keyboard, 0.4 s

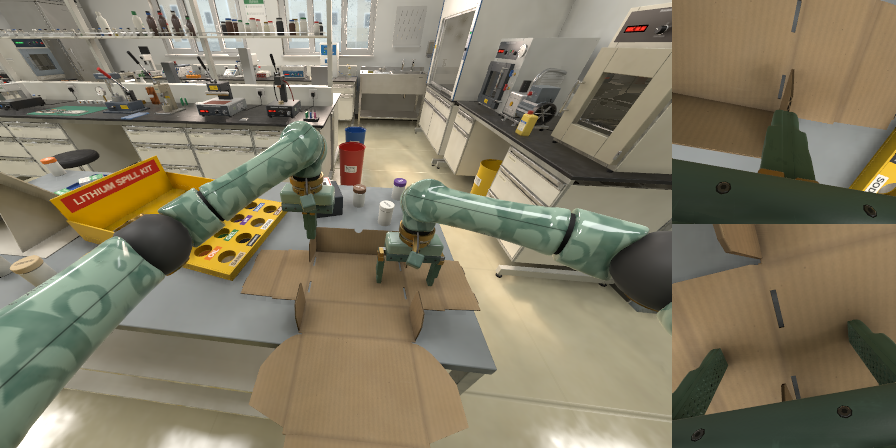R 164 439 337, -1 100 -9, -100 0 7, 110. L -60 361 413, 0 100 -6, -99 1 10, 0. Base. Head 6 39. Camera 1304, 0 63 78, 100 0 0

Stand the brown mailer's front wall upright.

R> r1 w1 k5 L> f4 s9
